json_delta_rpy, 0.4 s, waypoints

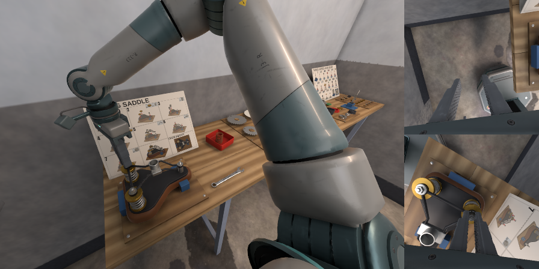R 553 -67 136, 0 0 -100, 98 22 0, 12. L 534 218 184, 0 0 -100, -14 -99 0, 44. Base. Head -38 35. Camera 124 -53 487, 64 -51 -57, -62 -79 0

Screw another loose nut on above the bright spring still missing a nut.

{"right": {"position": {"x": 0.3, "y": 0.0, "z": 0.3}, "rotation": {"roll": 0.0, "pitch": 0.1, "yaw": -0.5}, "grip": 0.17}, "left": {"position": {"x": 0.0, "y": -0.2, "z": 0.1}, "rotation": {"roll": 0.1, "pitch": -0.1, "yaw": 0.0}}, "base": {"forward": 0.0, "left": -0.1, "turn_left": 0.0}, "head": {"pan": 0.1, "tilt": 0.0}}
